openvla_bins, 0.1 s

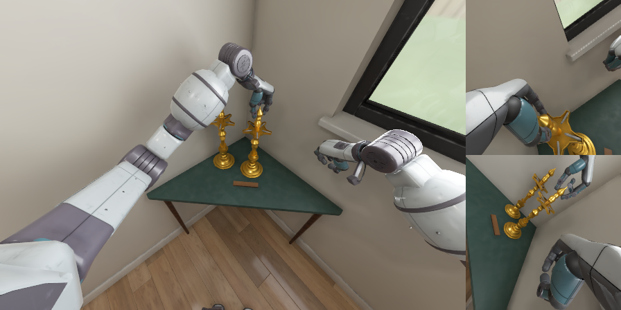R 375 39 646, 30 50 81, -49 -65 58, 0, tips 24 45 133, 27 71 136, 9 55 93. L 115 -184 705, 0 67 74, -81 44 -39, 15, tips 20 -32 154, 26 -81 156, 9 -55 87. Base. Head 6 48. Camera 804, 0 -67 -74

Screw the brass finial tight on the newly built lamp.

128 128 128 128 128 128 0 128 128 128 128 128 128 128 128 128 128 128 128 128 128 128 1 127 126 128 129 129 128 128 128 128 128 128 128 128 128
